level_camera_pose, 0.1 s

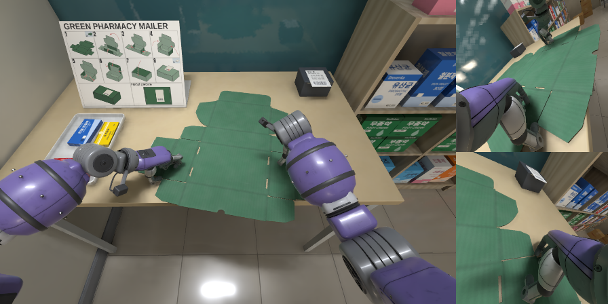R 201 544 388, -9 99 -8, 76 12 64, 28, tips 16 17 107, 16 78 108, 6 43 74, -10 40 66. L -187 545 331, 10 99 9, -75 13 -64, 28, tips 17 -17 107, 16 -77 108, 6 -43 74, -10 -40 66. Base. Head 7 53. Camera 545, 0 79 61, 100 0 0
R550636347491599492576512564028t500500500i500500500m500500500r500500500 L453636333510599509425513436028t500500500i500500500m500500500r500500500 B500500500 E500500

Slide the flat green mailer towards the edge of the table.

R549636347491599492575512565013t500501500i502488496r500500499 L454636333510599509425514435025t503497499i499500500 B502500500
